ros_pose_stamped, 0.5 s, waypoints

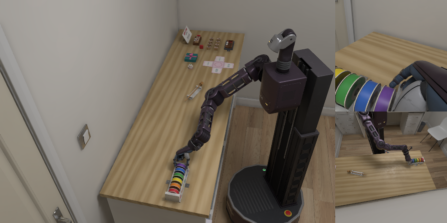R 605 106 872, 24 46 -86, 89 -46 0, 34, tips 13 8 105, 13 70 106, 6 38 52, -8 36 47, -18 35 43. Base. Camera 818 1215 2271, -11 -74 -67, -98 21 -7
pose: {position: {x: 0.6054, y: 0.1060, z: 0.8724}, orientation: {x: -0.823, y: -0.501, z: -0.229, w: 0.139}}
gripper: {position: 0.0338}
thumb: {thumb_x: 0.0132, thumb_y: 0.0079, thumb_z: 0.1047}
index: {index_x: 0.0130, index_y: 0.0702, index_z: 0.1056}
middle: {middle_x: 0.0056, middle_y: 0.0383, middle_z: 0.0525}
ring: {ring_x: -0.0082, ring_y: 0.0360, ring_z: 0.0471}
little: {little_x: -0.0184, little_y: 0.0353, little_z: 0.0426}
base: {forward: 0.0000, left: 0.0000, turn_left: 0.000}

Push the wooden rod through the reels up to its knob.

pose: {position: {x: 0.6055, y: 0.1059, z: 0.8725}, orientation: {x: -0.823, y: -0.501, z: -0.229, w: 0.138}}
gripper: {position: 0.0501}
thumb: {thumb_x: 0.0132, thumb_y: -0.0028, thumb_z: 0.1048}
index: {index_x: 0.0130, index_y: 0.0822, index_z: 0.1056}
middle: {middle_x: 0.0056, middle_y: 0.0376, middle_z: 0.0608}
ring: {ring_x: -0.0082, ring_y: 0.0349, ring_z: 0.0514}
little: {little_x: -0.0185, little_y: 0.0344, little_z: 0.0478}
base: {forward: 0.0000, left: 0.0001, turn_left: 0.000}
